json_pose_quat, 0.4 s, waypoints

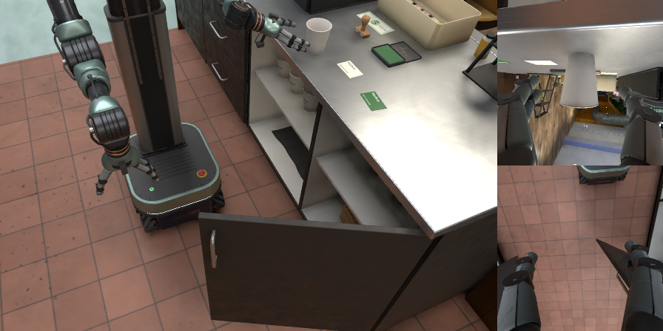R 587 -204 864, -9 -1 -100, 1 100 -1, 126, tips 0 -75 146, 12 74 147, -12 74 147. L 248 479 954, 17 90 -41, -98 19 0, 119, tips 0 69 146, 12 -68 147, -12 -68 147. Camera 1344 -199 1758, -59 27 -76, 40 92 2
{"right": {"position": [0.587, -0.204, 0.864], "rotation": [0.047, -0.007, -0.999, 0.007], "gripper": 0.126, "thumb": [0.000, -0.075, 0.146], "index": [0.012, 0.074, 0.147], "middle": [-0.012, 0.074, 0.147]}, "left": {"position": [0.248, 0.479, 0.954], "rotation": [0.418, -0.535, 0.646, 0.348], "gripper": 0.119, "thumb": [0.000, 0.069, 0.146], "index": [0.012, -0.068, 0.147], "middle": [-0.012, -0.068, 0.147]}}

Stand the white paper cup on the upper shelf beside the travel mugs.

{"right": {"position": [0.588, -0.204, 0.864]}, "left": {"position": [0.257, 0.526, 0.946], "rotation": [0.418, -0.536, 0.646, 0.348], "gripper": 0.089, "thumb": [0.000, 0.057, 0.146], "index": [0.012, -0.050, 0.147], "middle": [-0.012, -0.049, 0.147]}}
